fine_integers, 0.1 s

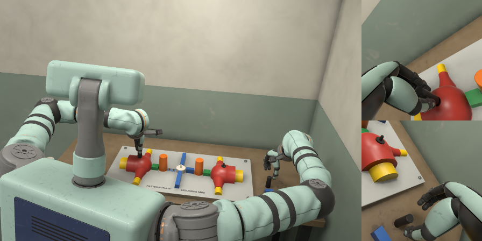R 660 -320 67, 0 0 -100, 81 58 1, 43, tips 13 12 105, 18 67 105, 4 67 105. L 545 154 95, 8 -2 -100, -81 -59 -5, 11, tips 13 -24 105, 18 -48 106, 4 -48 105. Base. Camera -382 -383 760, 83 33 -45, 39 -92 4
66030,-31999,6665,14352,27931,87,4296,1295,1155,10457,1760,6713,10547,368,6710,10547,54518,15429,9486,-27816,14210,-1197,1103,1282,-2420,10472,1831,-4797,10616,383,-4769,10537,0,0,0

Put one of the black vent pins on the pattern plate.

66025,-32008,6660,14351,27930,83,4335,1304,1171,10458,1758,6697,10547,366,6684,10545,54550,15407,8937,-27820,14215,-1202,0,1406,-2965,10356,1723,-4339,10482,390,-4652,10486,1,-12,-1
